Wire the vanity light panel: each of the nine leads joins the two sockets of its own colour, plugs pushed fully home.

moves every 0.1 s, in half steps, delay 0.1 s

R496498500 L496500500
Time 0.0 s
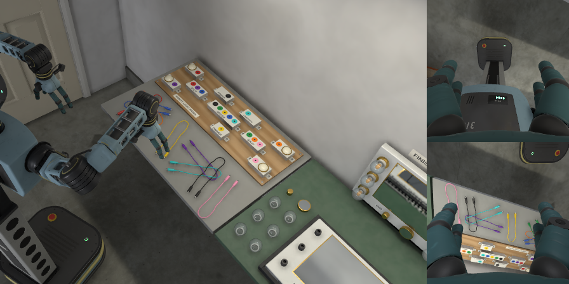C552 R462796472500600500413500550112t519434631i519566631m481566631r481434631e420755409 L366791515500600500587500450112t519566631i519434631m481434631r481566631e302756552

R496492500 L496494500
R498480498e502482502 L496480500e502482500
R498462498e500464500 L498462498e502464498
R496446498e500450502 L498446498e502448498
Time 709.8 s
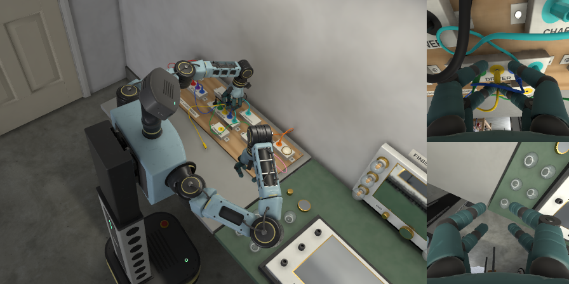C552 R554802449500600500593500463031t519476631i519524631m481524631r481476631e560776379 L544859584477596484556500417027t519522631i519479631m481492628r481508628e487791563

L496516498
L496522498
L496528498
L496530500
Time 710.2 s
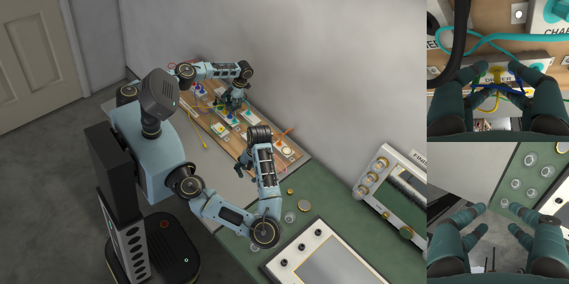C552 R554802449500600500593500463031t519476631i519524631m481524631r481476631e560776379 L544860584477596484557500418027t519522631i519479631m481493626r481507627e489793560

L496534500
L498534502
L498532500
L498532500502500500500
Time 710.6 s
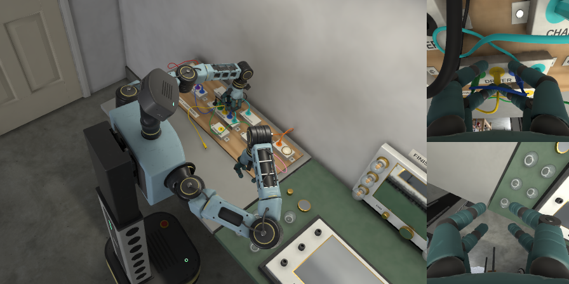C552 R554802449500600500593500463031t519476631i519524631m481524631r481476631e560776379 L544861584477596483557500418027t519522631i519479631m481493625r481507626e490794559

L498530500
hold
hold
hold
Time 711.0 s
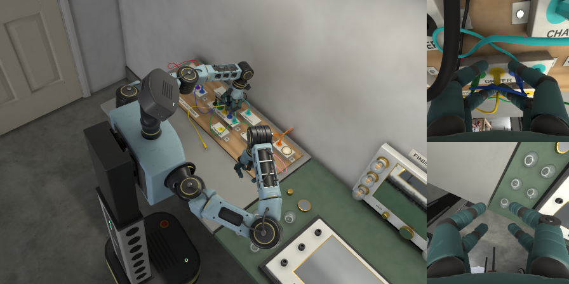C552 R554802449500600500593500463031t519476631i519524631m481524631r481476631e560776379 L544861584476596484556500417027t519522631i519479631m481492625r481507625e491794558

L498514502
L498500502
L498488502e482478524
L496480502
L494480500
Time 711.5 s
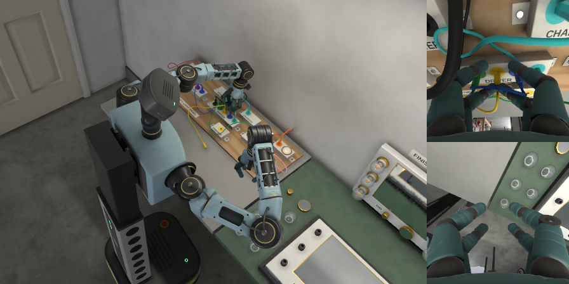C552 R554802449500600500593500463031t519476631i519524631m481524631r481476631e560777379 L544860584476596484556500417027t519522631i519479631m481492626r481507626e490793560

hold
hold
L494496496
hold
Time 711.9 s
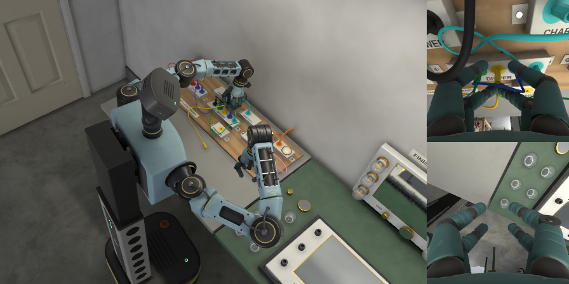C552 R554802449500600500593500463031t519476631i519524631m481524631r481476631e559776379 L544858585477596484556500417027t519522631i519479631m481495626r481505626e488790562

hold
hold
L496498498i500499500m500504498r500496498
Lt500502500i500497500m500477505r500523505
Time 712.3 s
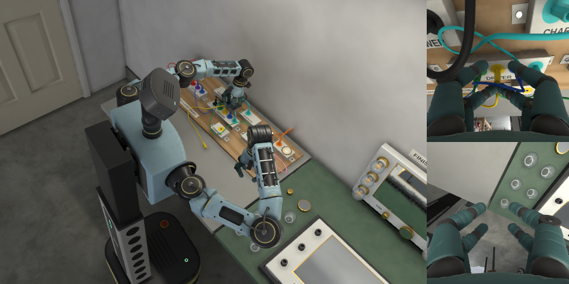C552 R554802449500600500593500463031t519476631i519524631m481524631r481476631e560776379 L544858585477596484557500418027t519522631i519479631m481495626r481505626e488790562

Lm500473505r500527505
Lt500502500m500471505r500519504
Lm500491501r500507501
Lm500501500
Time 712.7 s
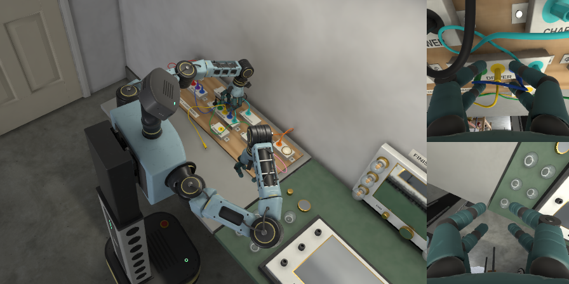C552 R554802449500600500593500463031t519476631i519524631m481524631r481476631e560776379 L544858585476596484556500417031t519523631i519476631m481471631r481525631e488790562

Lm500505500r500501501
L496502498
L496508498r500501501
L496514498
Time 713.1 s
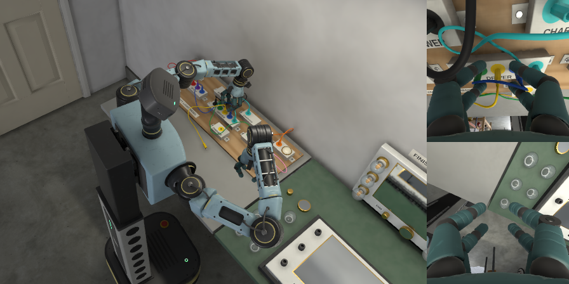C552 R554802449500600500593500463031t519476631i519524631m481524631r481476631e560776379 L544858585477596484556500417031t519523631i519476631m481475631r481525631e488790562

L496520496m500501500
L496520496r500499500
L496518498
Lr500501500
